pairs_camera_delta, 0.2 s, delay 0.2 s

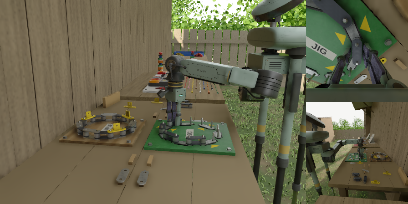R 95 80 1199, 0 97 25, -49 -22 84, 34. Base. Camera 412, 0 -97 -25

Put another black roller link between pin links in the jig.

position x=+1 y=-20 z=-3 rotation rx=-0.1 ry=+0.0 rz=+0.1 grip=-1 | base forward=+0 left=+0 turn_left=+0.0
